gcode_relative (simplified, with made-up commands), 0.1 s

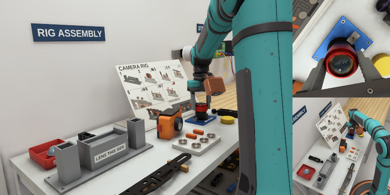R 560 -450 64, 0 0 -100, -51 -86 0, 58. Camera -36 334 323, 76 -61 -21, -63 -77 -5

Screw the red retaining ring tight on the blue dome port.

G91 G1 X0.0 Y0.1 Z0.0 A0.0 B0.0 C0.0 S47.7
